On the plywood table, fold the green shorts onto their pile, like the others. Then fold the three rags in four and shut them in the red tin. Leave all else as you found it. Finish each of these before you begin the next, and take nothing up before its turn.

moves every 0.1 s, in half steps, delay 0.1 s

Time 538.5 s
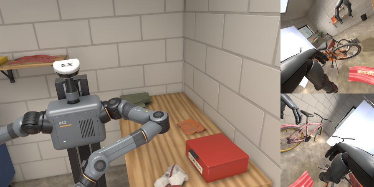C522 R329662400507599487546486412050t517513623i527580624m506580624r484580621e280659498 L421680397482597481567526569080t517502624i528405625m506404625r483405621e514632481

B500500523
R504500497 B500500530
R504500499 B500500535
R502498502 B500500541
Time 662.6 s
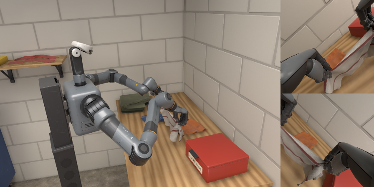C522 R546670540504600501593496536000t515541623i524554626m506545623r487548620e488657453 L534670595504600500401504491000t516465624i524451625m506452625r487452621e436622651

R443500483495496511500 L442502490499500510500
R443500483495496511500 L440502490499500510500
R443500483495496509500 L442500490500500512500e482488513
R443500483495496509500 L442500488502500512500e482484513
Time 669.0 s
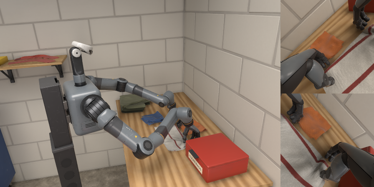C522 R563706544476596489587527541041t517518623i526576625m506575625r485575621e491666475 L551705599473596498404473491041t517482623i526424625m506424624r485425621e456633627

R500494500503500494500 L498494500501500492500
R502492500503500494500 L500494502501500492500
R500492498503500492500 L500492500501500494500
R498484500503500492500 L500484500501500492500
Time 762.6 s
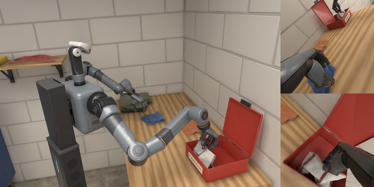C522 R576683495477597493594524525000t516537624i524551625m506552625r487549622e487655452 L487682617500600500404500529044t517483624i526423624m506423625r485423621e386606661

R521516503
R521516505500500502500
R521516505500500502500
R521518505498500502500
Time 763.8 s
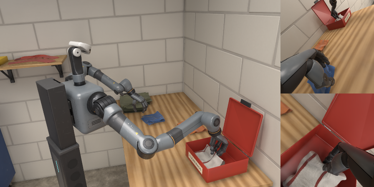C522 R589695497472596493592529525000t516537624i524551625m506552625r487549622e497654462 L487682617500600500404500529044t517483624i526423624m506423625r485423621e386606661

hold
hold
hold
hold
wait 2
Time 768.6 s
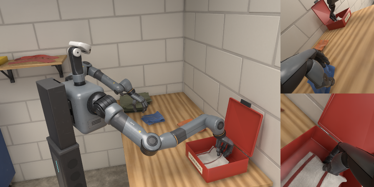C522 R599700500480598495594520526000t516537624i524551625m506552625r487549622e501655468 L487682617500600500404500529044t517483624i526423624m506423625r485423621e386606661

R517510504501500494500
R515510504501500494500
R508506503
hold
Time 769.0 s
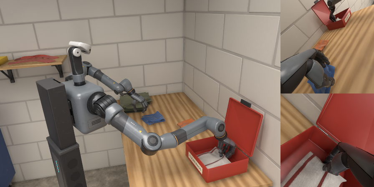C522 R602702501484599496595516526000t516537624i524551625m506552625r487549622e501656469 L487682617500600500404500529044t517483624i526423624m506423625r485423621e386606661

hold
R502504500501500496500
R504510499503500494500
R502512500503500492500
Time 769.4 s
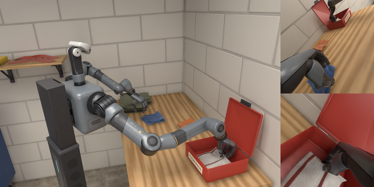C522 R603703501487599497596513526000t516537624i524551625m506552625r487549622e500657469 L487682617500600500404500529044t517483624i526423624m506423625r485423621e386606661

R502512502501500492500
R500512502501500494500
R502512502501500494500
R502508500501500496500
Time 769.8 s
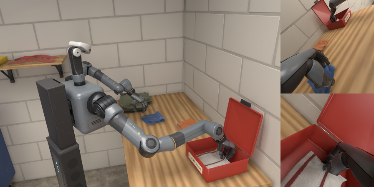C522 R603705501492600498596508526000t516537624i524551625m506552625r487549622e499659468 L487682617500600500404500529044t517483624i526423624m506423625r485423621e386606661

hold
hold
hold
R500498500500500498500t506539480i498478489m500490494r500501500
Rt503520491i500494496m500501497r499508500
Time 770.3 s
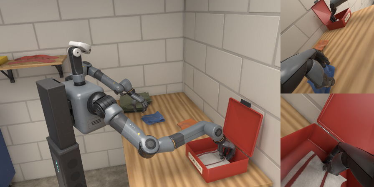C522 R604706501493600498596507526000t516537624i524551625m506552625r487549622e498659468 L487682617500600500404500529044t517483624i526423624m506423625r485423621e386606661

R500498500502500498500t501496498i501512500m500513499r499516500
Rt501486500i502517501m500513500r498517499
R500498500502500498500t501483500i502519499m500515500
Rt500487501i501511499m500509501r499508500
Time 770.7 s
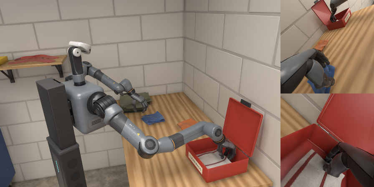C522 R604706501494600499596506527017t517531623i525564626m506564624r486565621e498659468 L487682617500600500404500529044t517483624i526423624m506423625r485423621e386606661

R500498500499500496500t500496500i500503499m500504500
R504496503m500503501r500502500
R504492503501500496500
R502488502m500504501
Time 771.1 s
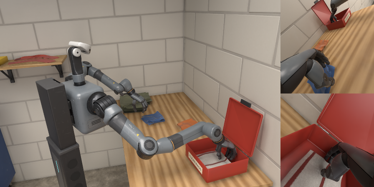C522 R604705501497600499596503526029t517523623i526570625m506568624r485570621e497660467 L487682617500600500404500529044t517483624i526423624m506423625r485423621e387606661

R502484502501500496500
R502480502501500496500m500504500
R500470500501500496500m500504500
R498458500499500496500m500505500
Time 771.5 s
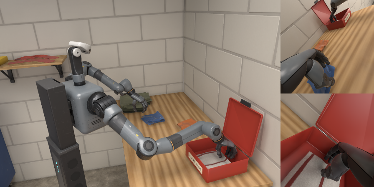C522 R604702501500600500597500526030t517523623i526570625m506569624r485570621e496660465 L487682617500600500404500529044t517483624i526423624m506423625r485423621e386606661

R496452499499500496500
R494450499
R494452499502500498500m500499500
R492454497502500498500m500497500
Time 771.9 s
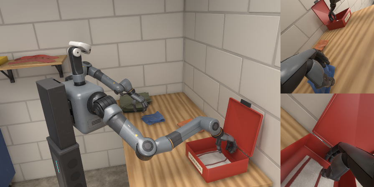C522 R603692501502600500597498526032t517523623i526570625m506573625r485570621e495658463 L487682617500600500404500529044t517483624i526423624m506423625r485423621e386606661

R488454504502500498500
R486452514501500496500m500498500
R486452518501500496500
R485454520501500496500
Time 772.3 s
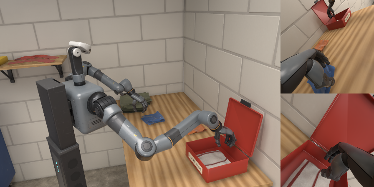C522 R601682503505600502596494526031t517523623i526570625m506570625r485570621e494656461 L487682617500600500404500529044t517483624i526423624m506423625r485423621e386606661

R485454520501500496500
R486458518
R491474511500500498500
R497490504
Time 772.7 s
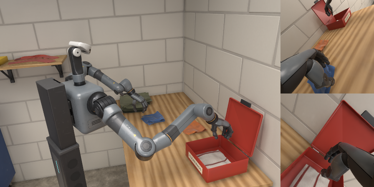C522 R598673507508600502596492526030t517523623i526570625m506570625r485570621e495655460 L487682617500600500404500529044t517483624i526423624m506423625r485423621e386606661

hold
hold
R493500535500498500500t500494500i501506500m500506500r499506500
R483498571500496500500t500489500i501511500m500511500r499511500
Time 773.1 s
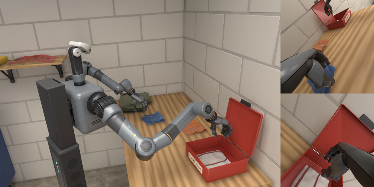C522 R597672509508600502596491526032t517522623i526571625m506571625r485571621e495656461 L487682617500600500404500529044t517483624i526423624m506423625r485423621e387606661

R479496588500496500500e517502524
R479496588500496500500
R479498584500496500500
R479498582500496500500
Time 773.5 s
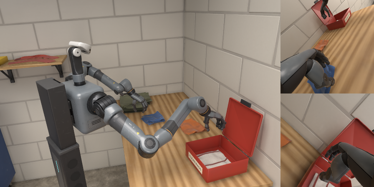C522 R593672528508600502595491529052t517513623i527581625m506581625r484581621e499657467 L487682617500600500404500529044t517483624i526423624m506423625r485423621e386606661

R479498582500496500500
R479496582502496500500
R479496584502496500500
R483500581500496500500
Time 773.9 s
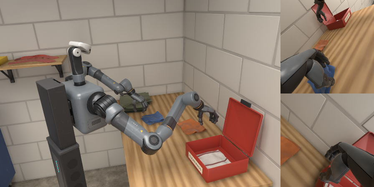C522 R589671546508600503594491532052t517512623i527581625m506581625r484581621e503658475 L487682617500600500404500529044t517483624i526423624m506423625r485423621e386606661

R495516581499496504500
R508534578499498506500
R515542579499500506500
R516542577499500506500
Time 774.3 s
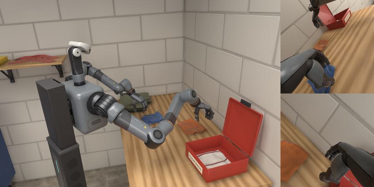C522 R589677563504600501594495533052t517512623i527581625m506581625r484581621e508658489 L487682617500600500404500529044t517483624i526423624m506423625r485423621e386606661

R514542577499498506500
R514542577499498506500
R514542577501500506500
R515542579501500506500
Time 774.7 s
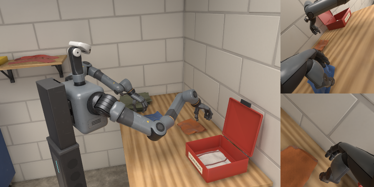C522 R593686580499600501594501534052t517512623i527581625m506581625r484581621e510656505 L487682617500600500404500529044t517483624i526423624m506423625r485423621e386606661

R514542577499500506500
R516542577499500506500
R516542575499498506500
R514540573499498506500
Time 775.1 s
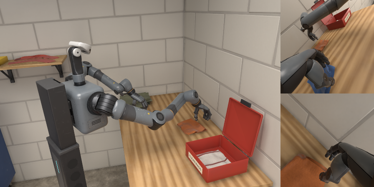C522 R596695596493600499594506534052t517512623i527581625m506581625r484581621e511649526 L487682617500600500404500529044t517483624i526423624m506423625r485423621e386606661

R508526547e492452574
R502508518
hold
R501500496
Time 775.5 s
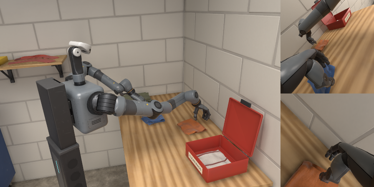C522 R597698602492600499594508535052t517512623i527581625m506581625r484581621e510643535 L487682617500600500404500529044t517483624i526423624m506423625r485423621e386606661

R502502498
R498512500
R494524503500498500500
R492534503
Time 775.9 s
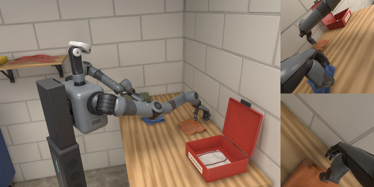C522 R597701602492600499593508535052t517512623i527581625m506581625r484581621e509644535 L487682617500600500404500529044t517483624i526423624m506423625r485423621e387606661

R494534501502498498500
R496522501
hold
hold
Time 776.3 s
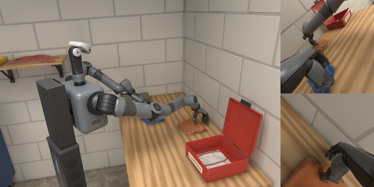C522 R596706602493600499593507536052t517512623i527581625m506581625r484581621e508646535 L487682617500600500404500529044t517483624i526423624m506423625r485423621e386606661

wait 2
R500508500
R500516500
R500518500
R500516498
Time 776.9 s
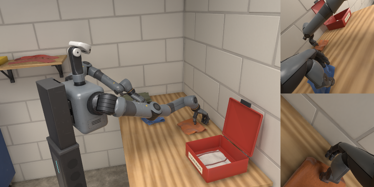C522 R596708602493600499593507536052t517512623i527581625m506581625r484581621e507645537 L487682617500600500404500529044t517483624i526423624m506423625r485423621e386606661

R500510498
hold
hold
R500506498498500502500
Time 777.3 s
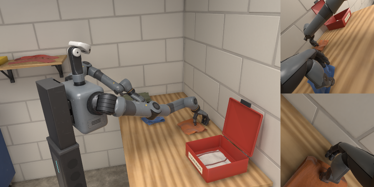C522 R596709602494600500593506536052t517512623i527581625m506581624r484581621e507645538 L487682617500600500404500529044t517483624i526423624m506423625r485423621e386606661

R497506496t500505500i500496500m500496500r500496500
R496506497t500506500i500495500r500495500
R493506495
R493506495t500504500i500495500m500496500r500495500
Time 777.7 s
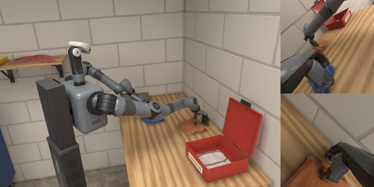C522 R596709602493600499593506536045t517516623i526578625m506578624r485577621e507646537 L487682617500600500404500529044t517483624i526423624m506423625r485423621e386606661

R493506495t500504500i500495500m500496500r500495500
R493506495499500504500m500496500r500495500
R493506495t500503500i500495500m500496500r500495500
R493506495499500504500t500504500m500496500r500495500
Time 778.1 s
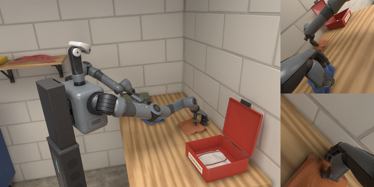C522 R594709602492600499593508536037t517520623i526574625m506573624r485572621e508647535 L487682617500600500404500529044t517483624i526423624m506423625r485423621e386606661

R493506495i500495500m500496500r500495500
R491506495t500504500i500495500m500496500r500495500
R491504495t500504500i500495500m500496500r500495500
R492504497496500503500t500504500i500495500m500496500r500495500
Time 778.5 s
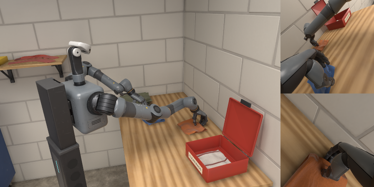C522 R593709601491600499593508536028t517524623i526570625m506568624r486566621e508649532 L487682617500600500404500529044t517483624i526423624m506423625r485423621e386606661

R494504497497500504500t500504500i500495500m500496500r500495500
R494502497t500504500i500495500m500496500r500495500
R493502495t500504500i499495500m500496500r500495500
R493502495500500500500t500504500i499495500m500496500r500495500 L500500500
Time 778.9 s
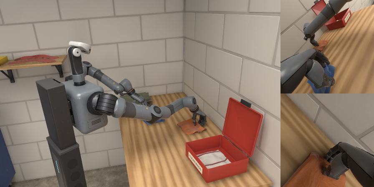C522 R592709601490599498593510536018t517529623i525564625m506564624r486560621e508649532 L487682617500600500404500529044t517483624i526423624m506423625r485423621e386606661

Rt500504500i499494500m500496500r500495500
R497502496t500504500i499494500m500496500r500495500
R497502496t500504500i499494499m500496500r500495500
Rt500505500i499493499m500496500r501494500
